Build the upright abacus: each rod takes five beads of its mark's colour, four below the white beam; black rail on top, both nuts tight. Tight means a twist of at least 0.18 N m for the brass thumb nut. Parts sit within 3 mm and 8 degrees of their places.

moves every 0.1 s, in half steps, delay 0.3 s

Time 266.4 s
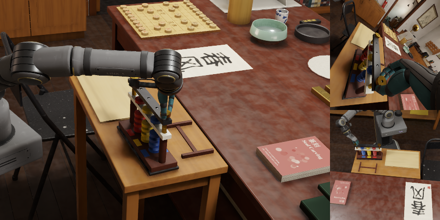C532 R511690549500600500522500598023t512521605i520556606m505556606e430650530

R500498500500596500500t502517495i498491498
R502498501500598500500
R502496501500598500500m500490496
R502494501500596500500
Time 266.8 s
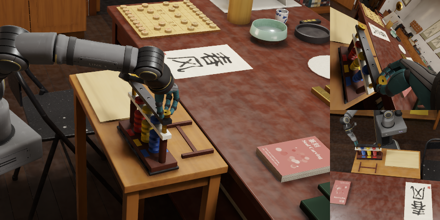C532 R510690548500600500561500580020t512523604i520555605m505556605e419640529

R501494503500596500500
R502494501498596499500t502516496i499492498m500491497
R502496501498596499500t501515496i499493498m500492497
R502496501498596499500t501514496
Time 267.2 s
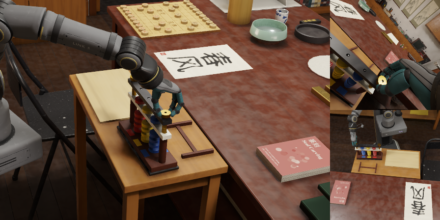C532 R510690549499600500595501531020t513523604i520555605m505556605e410628542

R502496501498596499500t501514496i499494498
R502498501498598499500t501513496m500493497
R501498503498598499500t501512496
R499498502498598499500e553522511
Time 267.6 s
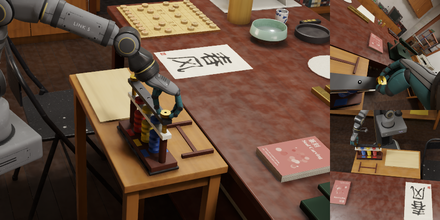C532 R511690549499600500596501474021t513523604i520555605m505556605e409625555

R499500504498598499500t502513496
R499500504497598501500t502516496i499493498m500491497
R499500504499598502500t502517495i499492498m500490497
R499500504499596502500m500490496
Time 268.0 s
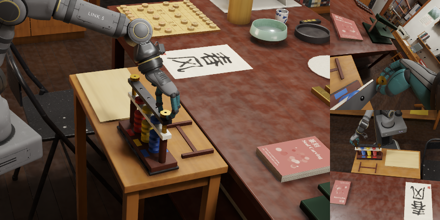C532 R511690549500600501565501424021t512522604i520555605m505556605e415627560

R499500504499594502500
R499500502499580502500t502515495m499490496
R501500503499558502500t502511497i499494498m499493497
R499500504500510500500t501504499i500498499m500497499
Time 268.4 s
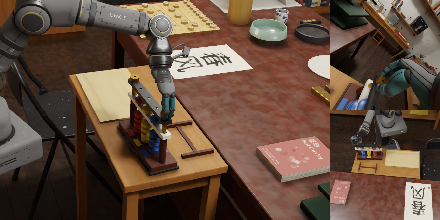C532 R511690549500600500511500401020t512523604i520555605m506556606e428634562

R499500504500462500500t500499500i500501500m501500500
R497498503502414501500i500501500m501501500e427432478
R499498504501388503500t500498500i500502500m500502500
R499498502500374500500t499497500i500502500m500502500
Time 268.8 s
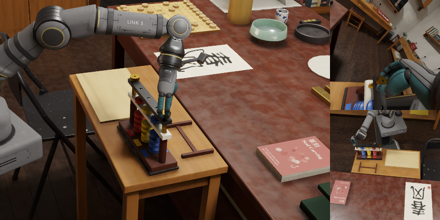C532 R511690549500600500474500403021t512523604i520556605m505557606e437643564

R500496500500370500500t499495500i500504500m500504500
R501496498500370500500t500496500i499504500m500503499
R501496496502370501500t500498500i499502500
R503496497503374499500m499500500
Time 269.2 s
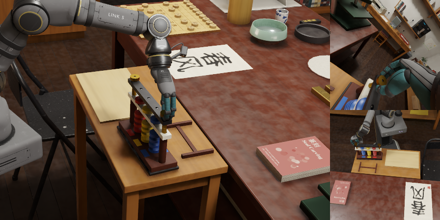C532 R511690549499600500533500406026t513520604i521559605m506560606e423631561

R505496497503378499500e474498451
R503498497503380499500
R503498497503380499500
R501498498503376499500
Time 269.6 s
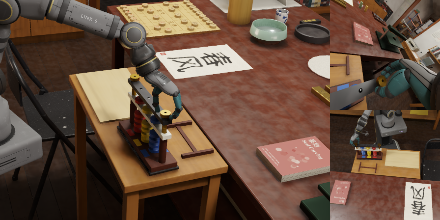C532 R510690549499600500594501467033t512517604i520562605m505562605e409625555

R500498500504372499500
R500500500504370499500e565586393
R501502498506370500500
R501504498504382501500
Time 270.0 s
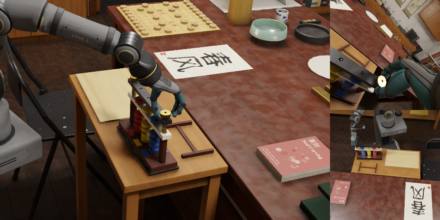C532 R510690548499600498595502530032t512517604i520562605m505562606e410628544

R500504500503400503500
R501502503501434503500
R499502502501466503500
hold
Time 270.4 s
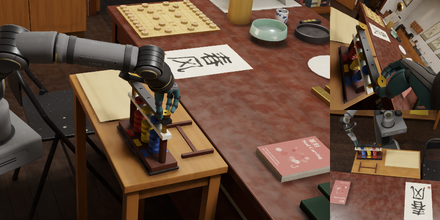C532 R510690548501600499546500589032t512517604i520562605m505562606e423643529

hold
hold
R502498501i500498500m500498500
R502498501500502500500t500505501i500495500m500494500
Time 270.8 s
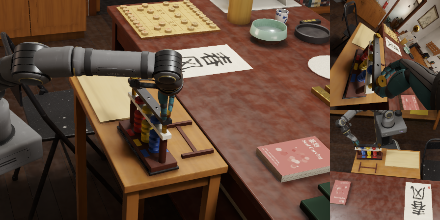C532 R510690548500600500518500598032t512517604i520562605m505562606e432651530

R500498500i500495500
R500498500500506500500t500505500i500495500m500494500
R500500500500518500500t501502499i500499499m500499499
R500500500500536500500t501508498i500496499m500496498
R498500499500560500500t502516496i499493498m500493497
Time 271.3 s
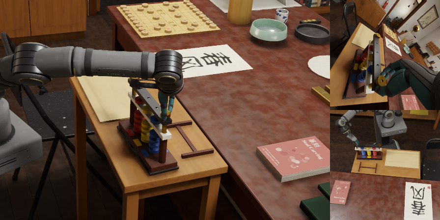C532 R511690548500600500519500598025t512520605i520558606m505558606e432651530

R498500499500580500500t502519494i499491497m500491496
R498500499500592500500i499491498
R500498500500596500500m500490496
R500496500500598500500i498491498
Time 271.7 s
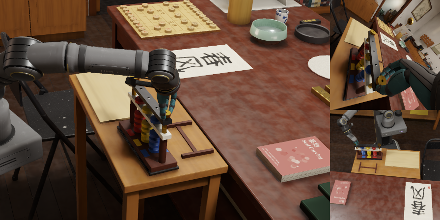C532 R511690548500600500537500593022t512522604i520557605m505557605e426646529

R501494503500598500500
R501494503498596499500
R503494503498596499500
R503494503498596499500
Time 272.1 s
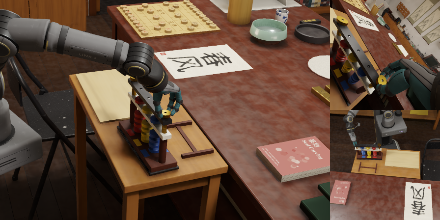C532 R510690548499600500581500558021t512524604i521556605m506557605e414633535

R504494501501596498500
R504494501499596497500
R502494501498596499500
R502496501498596499500e529508520
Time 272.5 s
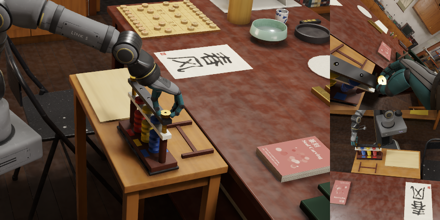C532 R511690548499600500600501495021t512523604i520556605m506556605e409625553

R502496501498598499500
R501498503498598499500
R499498504497598501500
R499498504497596501500
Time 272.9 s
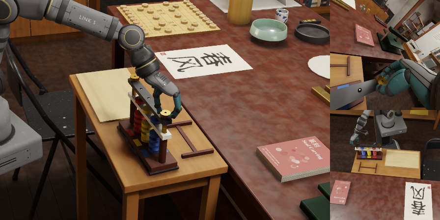C532 R511690548499600501585501447021t512523604i520556605m506556605e411625558

R499498504497596501500
R501498504499596502500
R501500504499594502500
R501500503499580502500
